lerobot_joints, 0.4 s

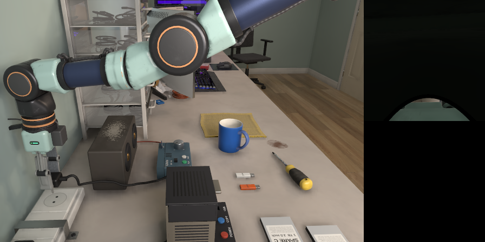R joints -75 53 30 0 -81 -9, 156 590 100, 1 3 -100, 99 -11 1, 35. Torso joints 287. Base. Camera -413 362 477, 91 -13 -40, -14 -99 0
{"j1.pos": -75.2, "j2.pos": 53.4, "j3.pos": 29.6, "j4.pos": 0.0, "j5.pos": -81.1, "j6.pos": -8.6, "grip.pos": 36, "t1.pos": 287.1, "forward.pos": 0.0, "left.pos": 0.0, "turn_left.pos": 0.0}

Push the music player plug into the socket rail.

{"j1.pos": -75.1, "j2.pos": 53.5, "j3.pos": 28.3, "j4.pos": 0.5, "j5.pos": -79.4, "j6.pos": -8.8, "grip.pos": 0, "t1.pos": 287.2, "forward.pos": 0.1, "left.pos": 0.2, "turn_left.pos": 0.0}
